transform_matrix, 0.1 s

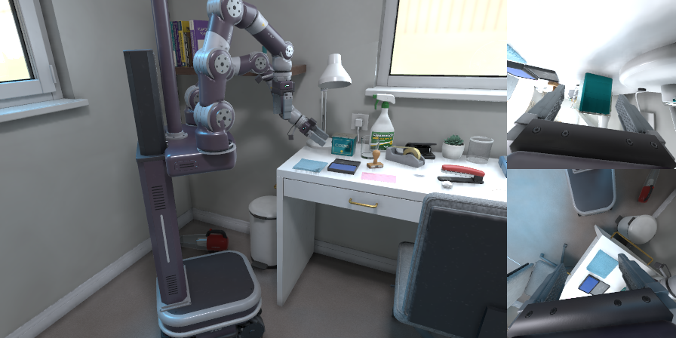R 344 -64 999, 0 0 -100, 0 100 0, 94. L 628 108 813, 66 -48 -58, 59 81 1, 94. Camera -105 -1194 1252, 26 89 -37, 96 -29 -3
right matrix: -1.000 -0.001 -0.001 0.344 -0.001 1.000 -0.001 -0.064 0.001 -0.001 -1.000 0.999; gripper: 0.094
left matrix: -0.464 0.592 0.659 0.628 0.346 0.806 -0.480 0.108 -0.815 0.005 -0.579 0.813; gripper: 0.094

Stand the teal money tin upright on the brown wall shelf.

right matrix: -1.000 -0.001 0.000 0.345 -0.001 1.000 0.000 -0.064 0.000 0.000 -1.000 0.999
left matrix: -0.446 0.604 0.660 0.655 0.346 0.797 -0.495 0.102 -0.825 0.008 -0.565 0.811
